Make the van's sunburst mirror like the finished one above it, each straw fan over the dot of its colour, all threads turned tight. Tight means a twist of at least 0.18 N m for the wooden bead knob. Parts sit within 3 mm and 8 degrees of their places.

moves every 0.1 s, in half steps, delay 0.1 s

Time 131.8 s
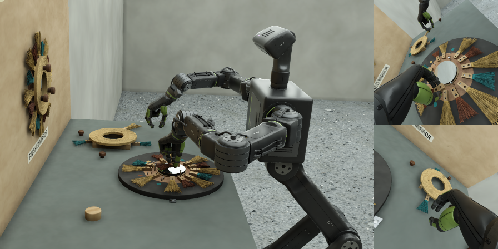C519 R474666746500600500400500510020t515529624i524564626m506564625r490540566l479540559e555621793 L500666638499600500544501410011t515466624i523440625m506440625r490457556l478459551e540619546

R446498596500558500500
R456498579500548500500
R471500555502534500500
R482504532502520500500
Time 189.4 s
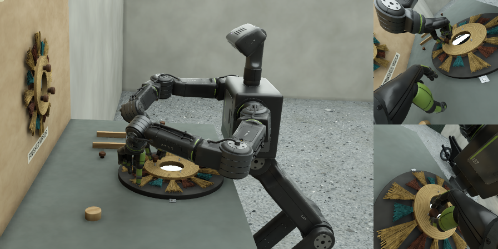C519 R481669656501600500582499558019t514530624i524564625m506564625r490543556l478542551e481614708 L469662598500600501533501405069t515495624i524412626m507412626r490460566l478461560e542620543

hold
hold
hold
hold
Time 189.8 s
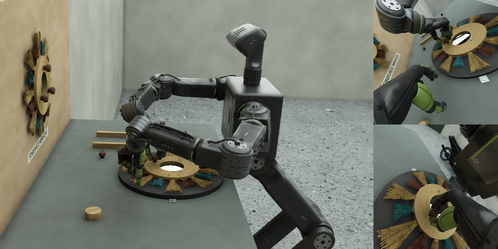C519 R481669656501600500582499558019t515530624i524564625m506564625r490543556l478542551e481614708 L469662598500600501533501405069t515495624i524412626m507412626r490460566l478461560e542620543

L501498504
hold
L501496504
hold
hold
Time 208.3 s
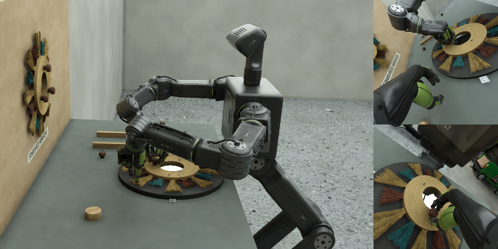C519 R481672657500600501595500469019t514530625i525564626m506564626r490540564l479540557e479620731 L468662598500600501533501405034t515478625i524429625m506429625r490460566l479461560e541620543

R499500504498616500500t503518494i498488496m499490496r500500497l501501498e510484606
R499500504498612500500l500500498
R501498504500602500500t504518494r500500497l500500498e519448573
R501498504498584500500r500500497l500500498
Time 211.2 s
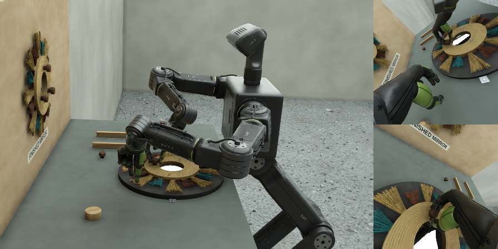C519 R481672657500600500409500542019t513529624i525563626m505562625r490543556l478542551e480607716 L469662598500600501533501405034t515478625i524429625m506429625r490460566l479461560e541621543

R503498496500478498500t500499500i500501500m500501500e503472506
R502500498500460498500t500497500i500503500m500503500
R504500501500428498500t500496500i500505500m500504500
R504500503502398498500t501493499i500510499m500508499r500498504l500499503
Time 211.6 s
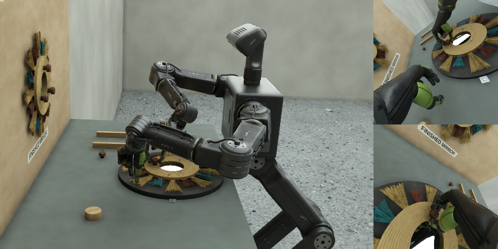C519 R481672656501600500401501512025t513526624i525566626m505567626r490543556l478542551e480603722 L468662598500600501533501405034t515478625i524429625m506429625r490460566l479461560e541621543

R503498506502384500500t501495500i499507499r500499503
R501496506500384500500t502498500i499503499m501505499r500498507l501498506
R501498506498394500500m501501500r500500504l500499504e515500601
R499498504498404500500m501499500r500500504l500500503
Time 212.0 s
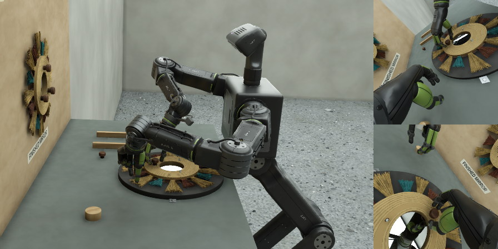C519 R482672657500600501424501435035t515522624i524572625m506573625r490541562l478540556e482602745 L468662598500600501532501405034t515478625i524429625m506429625r490460566l479461560e541620543

R500498502500414498500r500500502l500500502
R500498502500426498500r500500502
R500496502498436500500
R500496502498440500500r500500502l501500501
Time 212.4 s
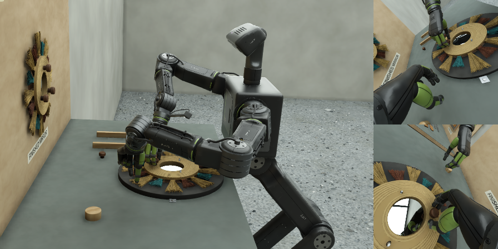C519 R482672657501600501472501404034t515522624i524572625m507572625r490541564l478540558e485599752 L468662598500600501533501405034t515478625i524429625m506429625r490460566l479461560e541620543

R498498502500440500500r500499501e497526508
R498498500498438500500r500499501e491560507
R502498502498436500500r500499501l500499501
R502498502500434500500
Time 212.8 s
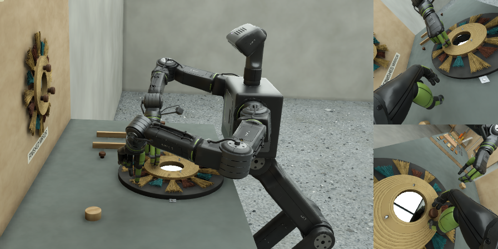C519 R481672657501600500516500401034t515522624i524572625m507571625r490540566l479539559e483609753 L468662598500600501533501405034t515478625i524429625m506429625r490460566l479461560e541620543

R502500502500422500500
R502498500500408502500
R502498500500396502500e482534419
R502498500500386500500
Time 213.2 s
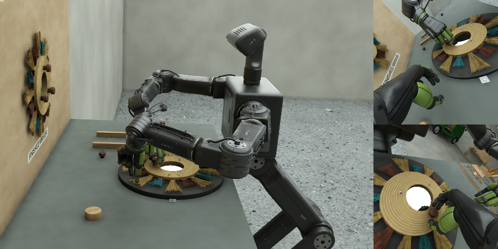C519 R481672657500600500573500432034t515522624i524572625m507571625r490540566l478539560e480619742 L468662598500600501533501405034t515478625i524429625m506429625r490460566l479461560e541620543

R502498500500382500500e491506388
R502500500500382502500
R502498500502392502500e506492396
R502498502502412502500
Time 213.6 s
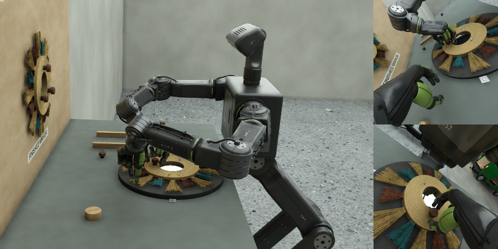C519 R481672656501600499598499518034t515522624i524572625m507571625r490540566l478539560e479619720 L468662598500600501533501405034t515478625i524429625m506429625r490460566l479461560e541620543

R500498502502442502500
R499498504502474502500
hold
hold
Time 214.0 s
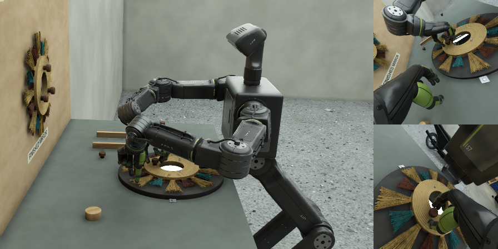C519 R481672656501600500594499535034t515522624i524572625m507571625r490540566l478539560e480619714 L468662598500600501532501405034t515478625i524429625m506429625r490460566l479461560e541620543

hold
hold
R502498500500504500500t500505500i500495500m500495500
R502498502498512500500t500511500i500489500m500489500
R501500504498528500500t500511500i500489500m500489500e495498520
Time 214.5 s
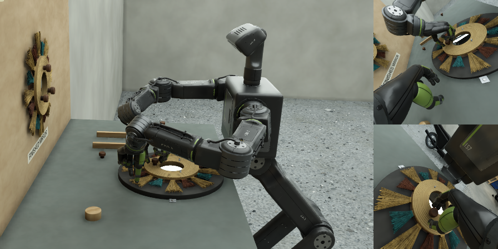C519 R481672656501600500595499532026t515526624i524568625m507567625r490540566l478539560e480619714 L469662598500600501533501405034t515478625i524429625m506429625r490460566l479461560e541620543

R501500504500548500500t500502500i500500499m500501500r500500499
R499500504500578500500t501505497i499499498m499500498r500500497l501501498
R499500504500604500500t503512495i498496498m499497497e496508594
R501500504500616500500t503513495m500494497r500500497l501501497
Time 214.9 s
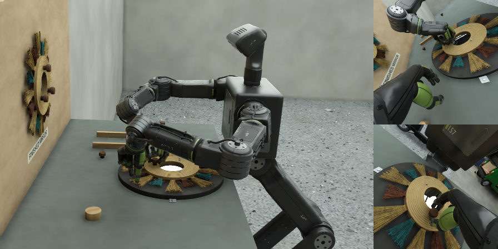C519 R481672657500600500598500478021t514531623i524567625m506566624r490540564l479539558e479620728 L468662598500600501533501405034t515478625i524429625m506429625r490460566l479461560e541621543

R503498504498616500500t502512497i499492499m500493498r500500497e508488608
R504498503498614500500i499491498r500500497l500500498
R504498503498608500500r500500497l500500498e518460581
R504498503498592500500t502514497i499491498m500493498r500500497l500500498
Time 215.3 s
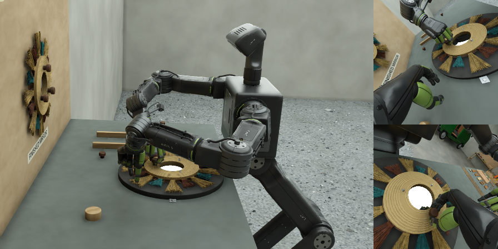C519 R481672657500600501550500413020t514531623i524566625m506565624r490540561l479540555e482615748 L469662598500600501532501405034t515478625i524429625m506429625r490460566l479461560e541621543

R504498503498574500500t502514496i499492498l500501498e515440536
R502498500498566500500r500501497l500501498
R502500500500564500500
R504500503500560500500t503515496l500501498e508454497
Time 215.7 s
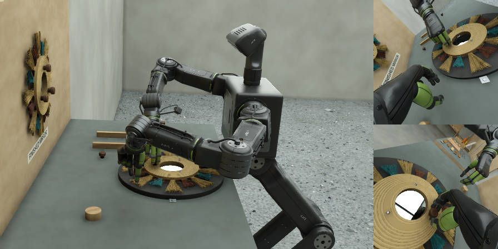C519 R481672657500600500500500400019t514530624i524565625m506564624r490541558l479541553e485601753 L468662598500600501533501405034t515478625i524429625m506429625r490460566l479461560e541621543

R504500503500558500500e502494502
R504500501500560500500r499501499e493538505
R504500501500564500500e488566502
R504500501498578500500e484574482
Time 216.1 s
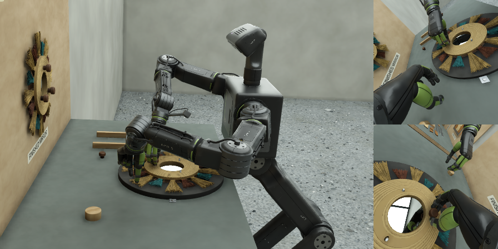C519 R481672657500600500458501409019t514530624i524565625m506564625r490542557l478542552e484606753 L468662598500600501533501405034t515478625i524429625m506429625r490460566l479461560e541621543

R504500499500594500500t504515495r500502499l500500499
R502500498500608500500
R502500498500614500500
R503500496500618500500e485514383
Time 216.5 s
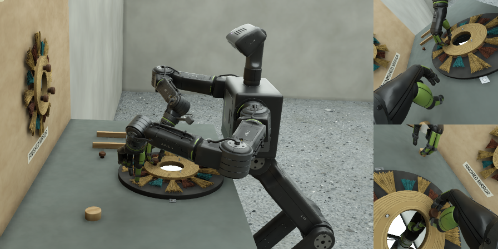C519 R482672657501600500407501463019t513530624i524565625m506564625r490543556l478542551e480613739 L469662598500600501532501405034t515478625i524429625m506429625r490460566l479461560e541621543

R503500496500618500500e498480375
R503498496500602500500e508452392
R502498498502580500500t507516496e510468423
R502498498502548500500
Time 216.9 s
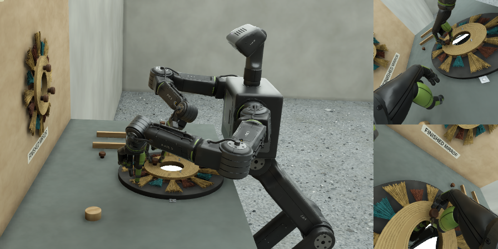C519 R482672657500600500408500539019t513530623i524564625m506565625r490543556l478542551e480607718 L469662598500600501533501405034t515478625i524429625m506429625r490460566l479461560e541620543

hold
R502498500500504498500
hold
R502498500500500500500
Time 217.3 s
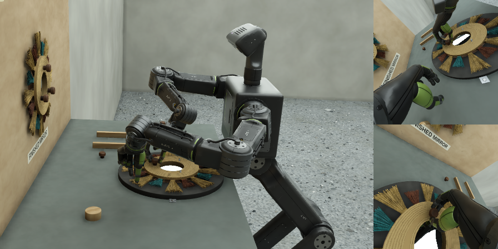C519 R482672657500600500410500543019t514530624i524565625m506565625r490543556l478542551e480608716 L469662598500600501533501405034t515478625i524429625m506429625r490460566l479461560e541620543

hold
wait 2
Rt506514496
R500498500500496498500t503507498i499497499m500497499e503492496
R500500498500492498500t500499500i500501500m500501500e502480502
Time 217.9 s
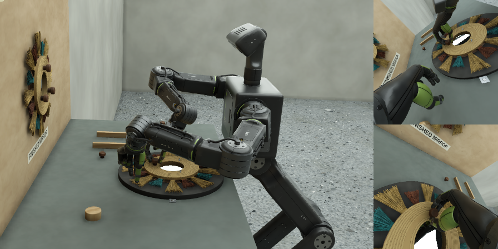C519 R482672657500600500409500542019t514531624i524565625m506565625r490543556l478542551e480607716 L469662598500600501533501405034t515478625i524429625m506429625r490460566l479461560e541620543

R500500498500480498500t500498500i500502500m500503500e503472506
R502500500500462500500t500496500i500504500m500504500
R501498504502428500500t501494500i500506500m500505500r500498502l500499502
R501500506502400498500t501494500i500504500m500505500r500499504l500499503
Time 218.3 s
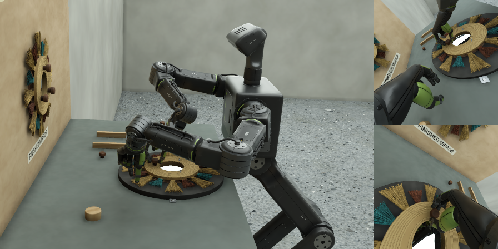C519 R482673656500600499402500521026t514527624i524568625m506568625r490543556l478542551e480602722 L468662598500600501533501405034t515478625i524429625m506429625r490460566l479461560e541620543

R501498506500386500500m500502500r500498507l501498506
R501496506500384500500l501500504
R501496506500392500500r500500504l501500502e515500601
R501498504498402500500r500500502l500500502
